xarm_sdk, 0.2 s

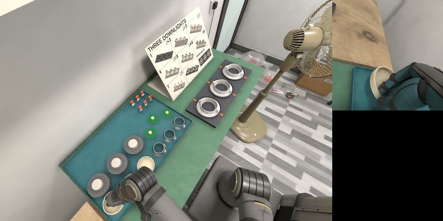R 386 291 74, 0 0 -100, 66 75 0, 0, tips 13 34 104, 21 44 105, 5 45 104. Base. Camera 234 185 688, 34 -38 -86, -80 -60 -5
arm.set_servo_cartesian([385.7, 291.5, 74.0, -179.7, 0.0, 138.7])
arm.set_gripper_position(0)
arm.move_thumb(12.6, 34.1, 104.0)
arm.move_index(20.7, 44.2, 104.8)
arm.move_middle(5.4, 44.8, 104.3)
base.move(0.0, 0.0, 0.0)

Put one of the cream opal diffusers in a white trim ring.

arm.set_servo_cartesian([377.4, 236.1, 101.5, -178.4, -0.8, 131.3])
arm.move_thumb(14.7, 52.2, 96.1)
arm.move_index(18.2, 36.0, 101.2)
arm.move_middle(4.6, 37.2, 100.3)
base.move(0.2, -0.1, 0.0)
